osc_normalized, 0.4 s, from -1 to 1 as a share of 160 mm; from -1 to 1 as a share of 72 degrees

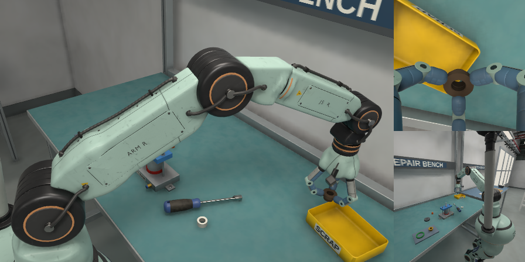R 566 -262 962, -1 1 -100, 25 97 0, 30, tips 0 -24 132, 20 11 131, -20 11 132. Base. Camera -145 -513 1591, 57 61 -55, 74 -67 3

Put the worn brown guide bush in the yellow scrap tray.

[0.060, -0.123, -0.145, 0.004, 0.004, -0.015, 0.78, 0.000, 0.000, 0.000, 0.000, 0.000, 0.000, 0.000, 0.000, 0.000, 0.000, 0.000, 0.000]
